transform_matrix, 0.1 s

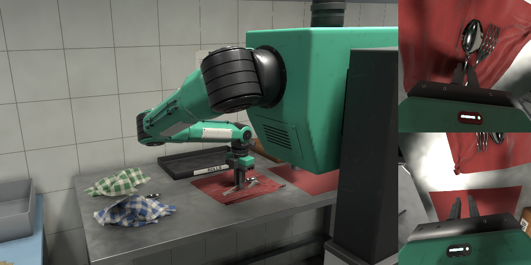R 398 -273 72, -1 5 -100, 100 1 -1, 18. L 481 -70 15, 1 0 -100, -98 -19 -1, 14. Base. Camera -508 642 567, 85 -46 -27, -48 -87 -3
right matrix: -0.005 1.000 -0.006 0.398 0.999 0.005 0.053 -0.273 0.053 -0.006 -0.999 0.072; gripper: 0.018
left matrix: 0.188 -0.982 0.008 0.481 -0.982 -0.188 -0.003 -0.070 0.005 -0.007 -1.000 0.015; gripper: 0.014
base: 0.000 0.000 0.000

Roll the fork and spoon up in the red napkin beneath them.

right matrix: -0.005 1.000 -0.006 0.398 0.999 0.005 0.053 -0.274 0.053 -0.006 -0.999 0.072
left gripper: 0.011
